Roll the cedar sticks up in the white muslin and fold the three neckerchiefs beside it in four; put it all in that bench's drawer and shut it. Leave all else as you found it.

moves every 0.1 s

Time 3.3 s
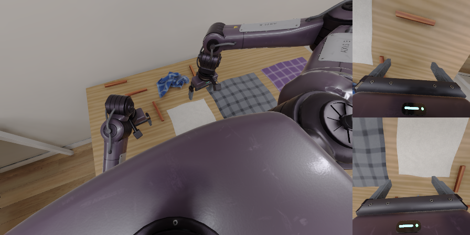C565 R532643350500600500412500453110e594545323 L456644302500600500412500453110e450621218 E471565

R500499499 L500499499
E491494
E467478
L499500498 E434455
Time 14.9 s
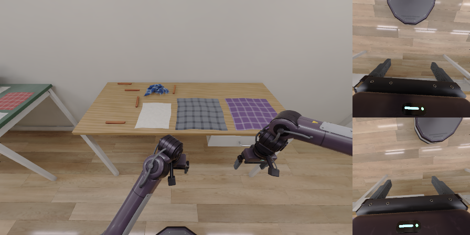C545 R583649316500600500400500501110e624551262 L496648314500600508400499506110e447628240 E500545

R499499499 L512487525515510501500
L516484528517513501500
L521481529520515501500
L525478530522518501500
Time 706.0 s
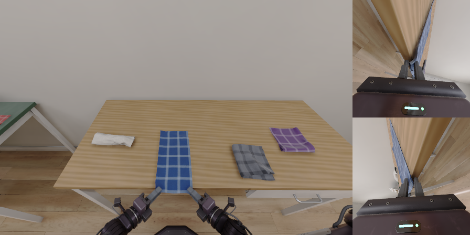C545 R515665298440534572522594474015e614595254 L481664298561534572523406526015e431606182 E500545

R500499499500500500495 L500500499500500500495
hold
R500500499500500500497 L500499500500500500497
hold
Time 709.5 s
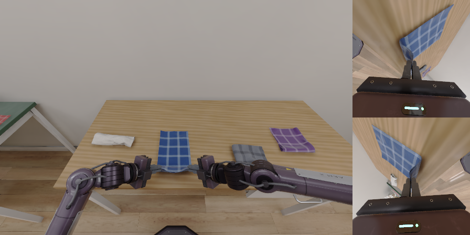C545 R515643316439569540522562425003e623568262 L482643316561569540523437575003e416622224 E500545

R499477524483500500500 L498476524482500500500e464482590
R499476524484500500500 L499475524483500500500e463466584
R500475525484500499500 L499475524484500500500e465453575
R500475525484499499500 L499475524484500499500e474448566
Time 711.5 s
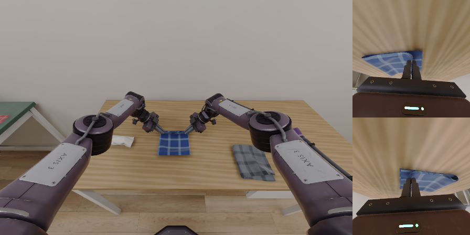C545 R515658374440579493522508403003e564570304 L481658374560579492523492597003e443573305 E500545

L499499495
hold
hold
hold
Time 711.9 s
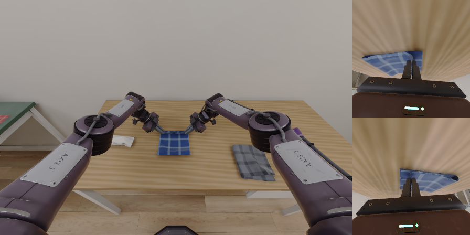C545 R515658374440579493522508403003e564570305 L481658374560580492523493597003e443573305 E500545

R501499495
R501498494
hold
hold
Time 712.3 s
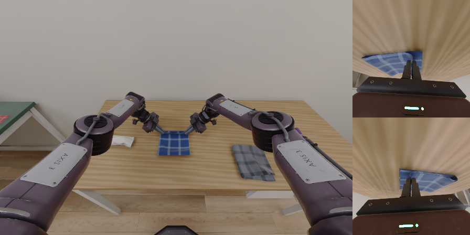C545 R515658373440579493522508403003e565570304 L481658374560580492523493597003e443573305 E500545

R500499496
hold
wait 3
R500502500 L500502499
R500505504 L500504502
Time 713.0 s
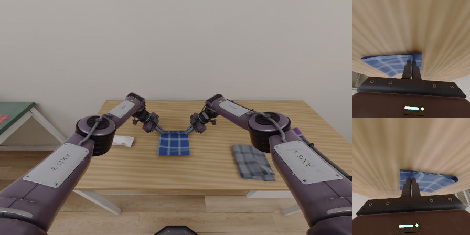C545 R515659374439579493522508403003e564570305 L481660375560580492523493597003e444574305 E500545

R500507505 L500505504
R500504505 L499504504
hold
hold
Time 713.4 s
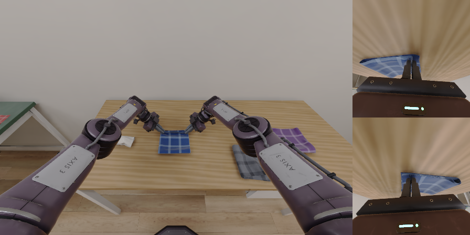C545 R515661377440579493522508403003e555575304 L482661377560579492523493597003e446576304 E500545

R501500497
hold
R500500497
hold
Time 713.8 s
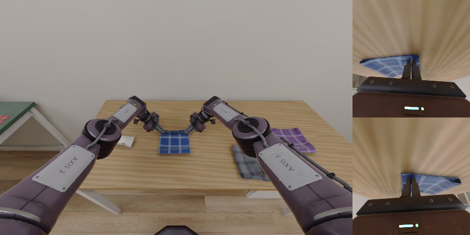C545 R515661377439579493522508403003e555575304 L481661378560579492523493597003e446576305 E500545

hold
R500500497500500500521 L500500498501500500521
R500500498
hold
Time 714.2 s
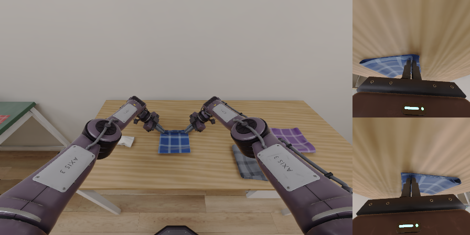C545 R515661378439579493522508403004e554575304 L481661378560579492523492597010e446576304 E500545

L500500497
hold
R501497496 L500497497
R502497500502500500500 L499497501502500500500
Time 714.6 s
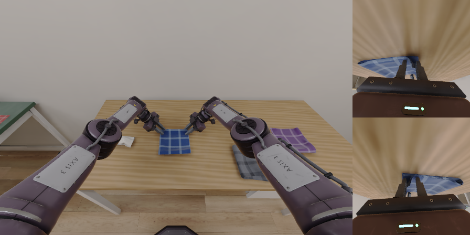C545 R515661378439579493522508403024e554576303 L481661378560579493523492597024e446577304 E500545

R502497505503500500500e498504499 L498497505503500501500e498502499
R504493509505501499500e506497501 L496493508505499501500e491495502
R508488510507502498504e516488504 L491488510507498501503e482486504
R512482502508502498500e532478505 L488482501507498502500e465476505
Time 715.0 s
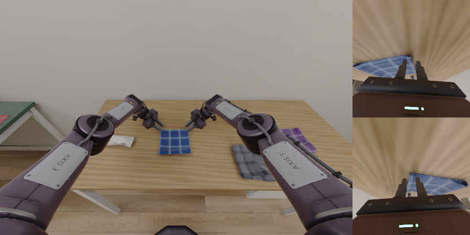C545 R517659383441581499521514403024e558572304 L480659383559581499522485596024e441573305 E500545

R515476490507502497500e546477501 L486476490507498503500e451475500
R516471485506502496500e550483495 L485471486506498504505
R515471485506501496500e544486492 L485471485505499505500
R513477487505501496500 L488476487505499504500
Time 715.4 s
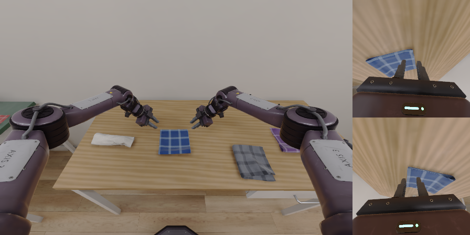C545 R525646379446583511519525405028e582563302 L472646380554584510520476595029e417562303 E500545

R509484492503501498500 L492485491503499502500
R504492495501500499503 L495492495501500501500
R501497498
R500499499500500500500
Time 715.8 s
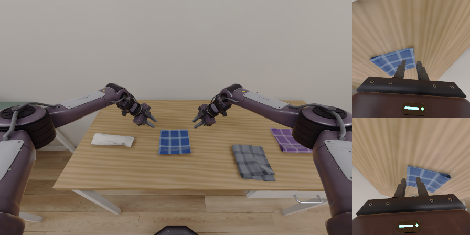C545 R527644377448584513519526405031e588561299 L470643378552584512520474595029e411560300 E500545

R500499498 L501500497500500500500
L500499497
hold
hold
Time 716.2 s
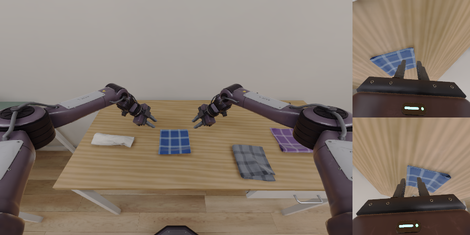C545 R527643377447584513519526405031e589561299 L470643378552584512520474595029e410560300 E500545

hold
hold
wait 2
R500499500 L501499497
hold
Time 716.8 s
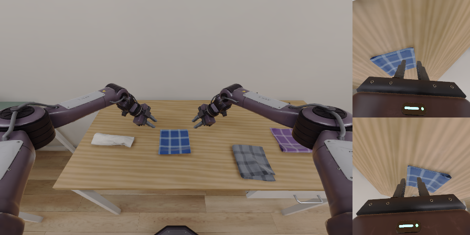C545 R526643378447584513519526405031e588561299 L470643378552584512520474595029e410560300 E500545

hold
L500499498
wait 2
B499497500
B498492500
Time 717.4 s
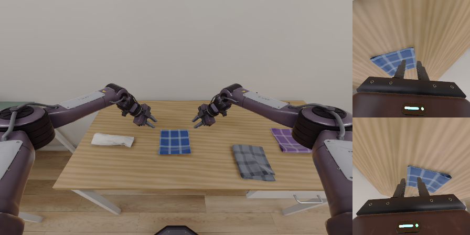C545 R527643378448584513519526405031e588561299 L471643378553584512520474595029e410560300 E500545

B497486500
B496481500
B495475500
B494469500
